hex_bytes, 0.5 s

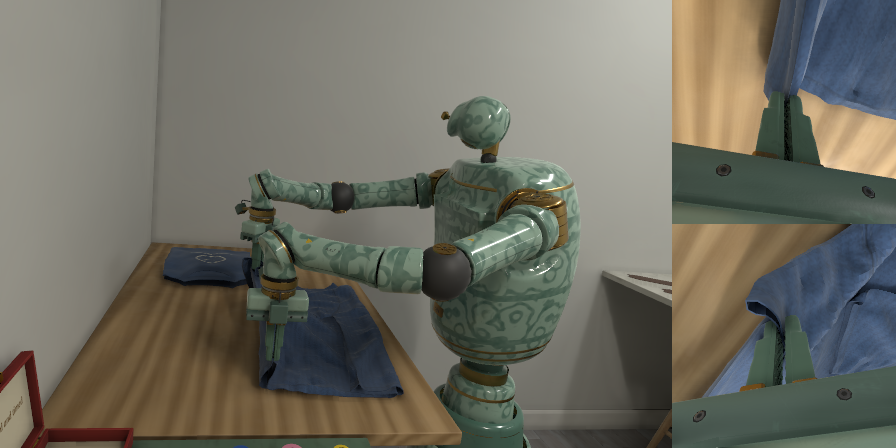R -164 387 1319, -1 100 4, 44 -3 90, 5. L -72 440 919, 0 100 0, 98 0 18, 3. Base. Camera 1319, 2 19 98, 99 -11 0

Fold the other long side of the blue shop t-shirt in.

88381C7AC8D57AA96AF0F7F27CF7D3800800800FE3800800800
